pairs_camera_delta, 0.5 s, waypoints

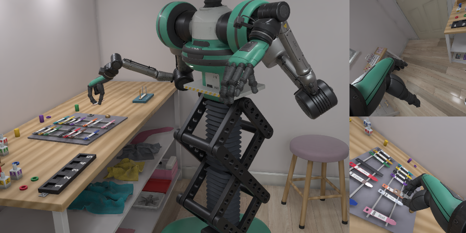R -364 -68 1727, 0 95 32, -95 -10 31, 9, tips 15 35 124, 24 58 126, 7 60 125, -10 42 57, -22 41 52. L 167 -59 945, 4 95 31, 79 -22 58, 96, tips 15 12 123, 21 -106 124, 4 -106 125, -13 -107 122, -28 -104 102. Base. Camera 576, -4 -95 -31

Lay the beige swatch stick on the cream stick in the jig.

R: position x=+39 y=-39 z=+113 rotation rx=+0.4 ry=+1.2 rz=+0.1 grip=-9 thumb thumb_x=+2 thumb_y=+18 thumb_z=-7 index index_x=-2 index_y=-9 index_z=-3 middle middle_x=-1 middle_y=-8 middle_z=-3 ring ring_x=+1 ring_y=-1 ring_z=+0 little little_x=+0 little_y=+1 little_z=-1 | L: position x=+0 y=+0 z=+0 rotation rx=-0.1 ry=+0.0 rz=+0.0 | base forward=+0 left=+0 turn_left=+0.0
